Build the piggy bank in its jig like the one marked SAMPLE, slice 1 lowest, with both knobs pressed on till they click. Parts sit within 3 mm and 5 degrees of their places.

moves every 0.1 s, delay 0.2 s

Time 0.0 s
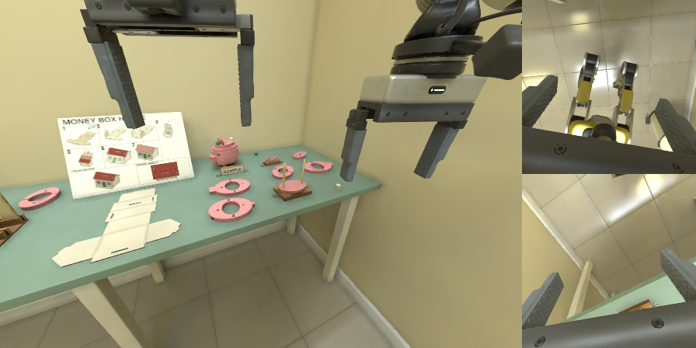C529 R546534306500600500400500492110e603492264 L480513299500600500600500508110e423478260 E495528

hold
B500500502
B500500507
B500500513
B500500520
B500500527
B500500534
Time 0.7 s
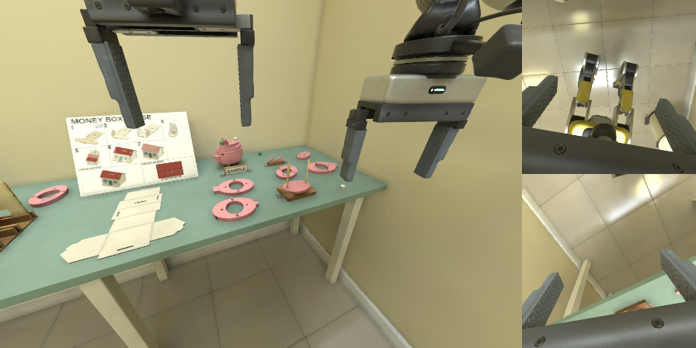C529 R546534306500600500400500492110e604492263 L480513299500600500600500508110e423478261 E495528

R499500500 L499500500 B500500540
B500500545
B500500550
B500500556
B500500561
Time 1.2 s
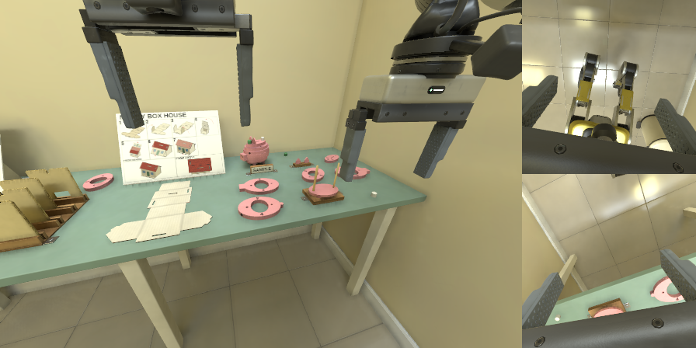C529 R546534306500600500400500492110e604492262 L480513299500600500600500508110e424478261 E495528

B500500565
B500500569
B500500572
R499500501 B500500575
B500500578
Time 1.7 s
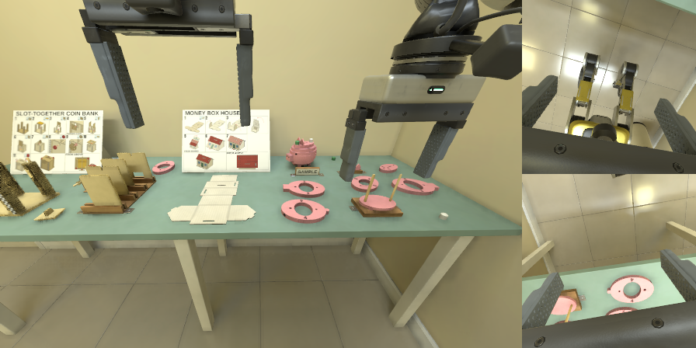C529 R546534306500600500400500492110e604492261 L480513299500600500600500508110e424478262 E495528

R500500500 B500500580
B500500581
B500500582
B500500582
B500500582
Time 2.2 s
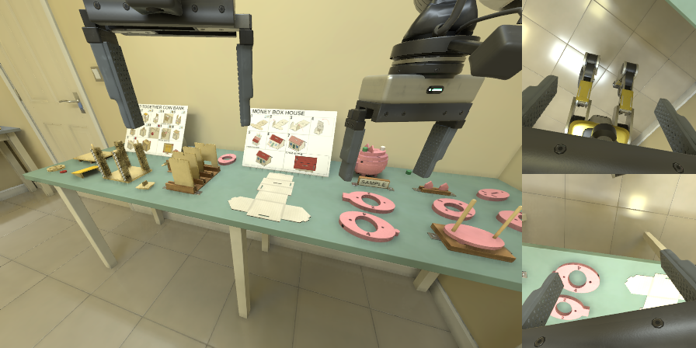C529 R546534306500600500400500492110e604492261 L480513299500600500600500508110e424478262 E495528

B500500581
B500500580
B500500578
B500500576
B500500573
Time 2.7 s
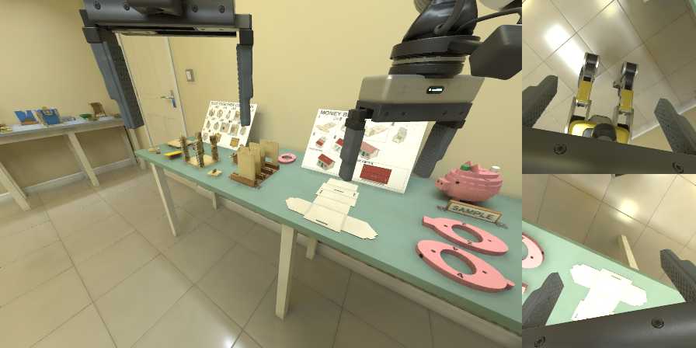C529 R546534306500600500400500492110e604492261 L480513299500600500600500508110e424478262 E495528

B500500569
B500500565
B500500560
B500500556
B500500551
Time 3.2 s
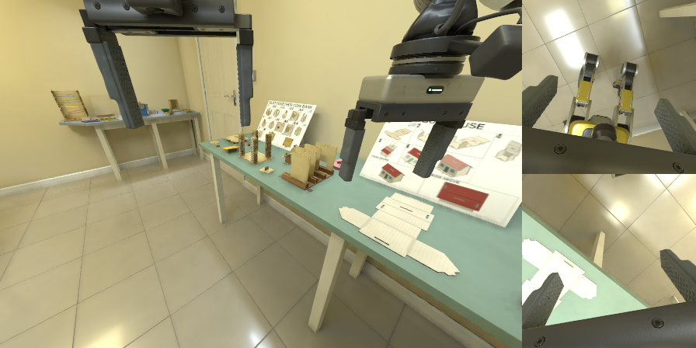C529 R546534306500600500400500492110e604492262 L480513299500600500600500508110e424478262 E495528

B500500545
B500500539
B500500533
B500500527
R501500499 B500500521
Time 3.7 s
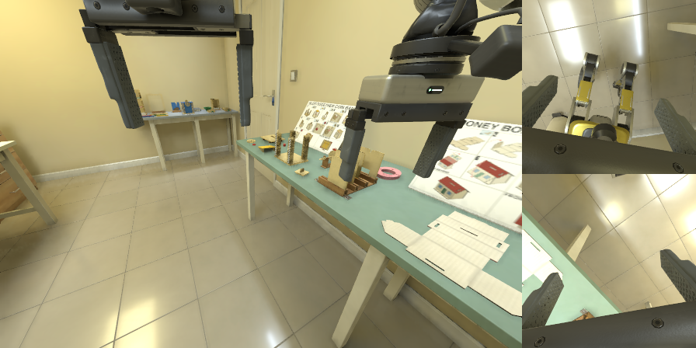C529 R546534306500600500400500492110e604492263 L480513299500600500600500508110e423478261 E495528

B500500514
R501500500 L501500500 B500500507
B503500502
B511500500
B524500500
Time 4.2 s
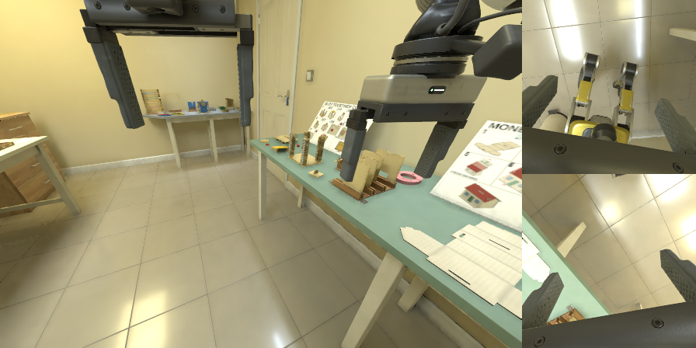C529 R546533306500600500400500492110e603492264 L480513299500600500600500508110e423478260 E495528

B536500500
B546500500
B553500500
B559500500
B562500499
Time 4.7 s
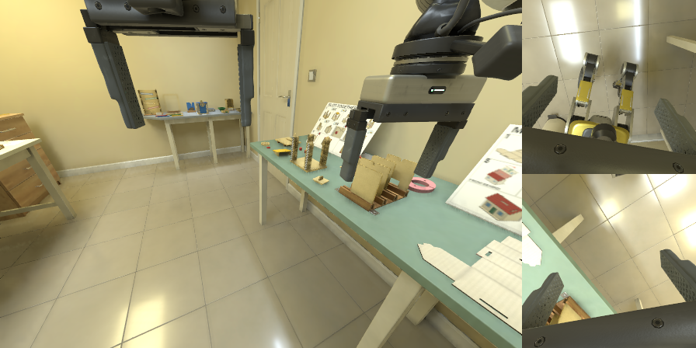C529 R546533306500600500400500492110e604492261 L480513299500600500600500508110e423478257 E495528

B563500499
B560500500
B555500500
B548500500
B540500500
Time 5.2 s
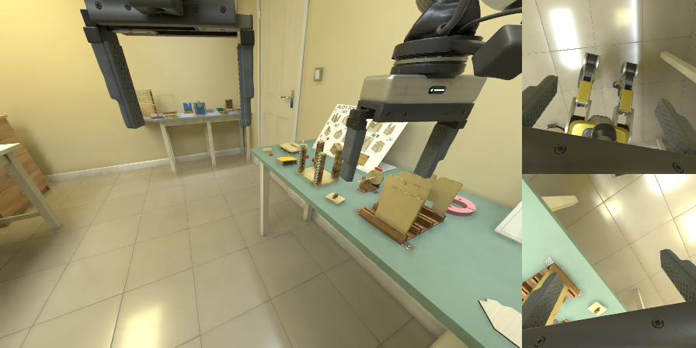C529 R546534306500600500400500492110e604492261 L480513299500600500600500508110e423478257 E495528

B529500500
B517500500
B506500498
B505500492
B512500480
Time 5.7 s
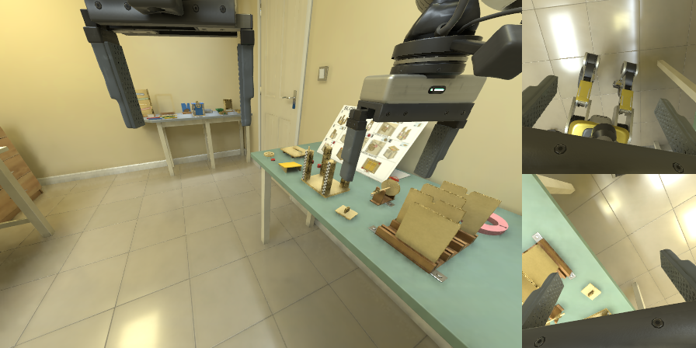C529 R546534306500600500400500492110e603492264 L480513299500600500600500508110e423478259 E495528

B522499467
R501501501 L501501502 B530499456
B536498447
B541498438
B546497432
